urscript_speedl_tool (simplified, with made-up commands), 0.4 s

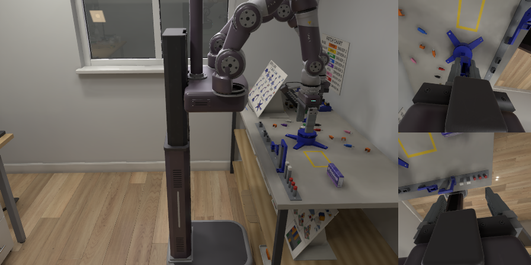R 394 468 1081, 0 100 0, 2 0 -100, 94. L 543 516 1397, 0 100 -4, -100 0 -2, 21. Base. Camera 725, 0 42 91, 100 1 0

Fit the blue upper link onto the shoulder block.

right: speedl(in_tool([0.000, 0.000, 0.000, 0.00, 0.00, 0.00]), a=5)
right: rq_move(0)
left: speedl(in_tool([-0.001, 0.001, 0.025, 0.00, 0.00, 0.00]), a=5)
left: rq_move(254)
set_base([0.000, 0.000, 0.000])
